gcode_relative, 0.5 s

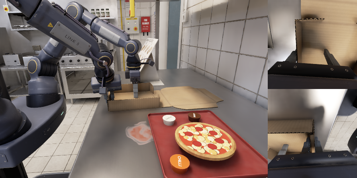R 429 -15 907, 1 44 -90, -100 -8 -5, 13. L 545 95 895, 1 0 -100, 3 -100 0, 78. Base. Camera 511 -632 1170, 4 94 -33, 100 -5 -4

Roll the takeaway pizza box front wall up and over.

T1 G91 G1 X0.0 Y-0.4 Z-12.9 A-0.1 B3.1 C-0.1 S6.5
T2 G91 G1 X-0.6 Y0.1 Z0.4 A0.0 B0.0 C0.0 S77.6
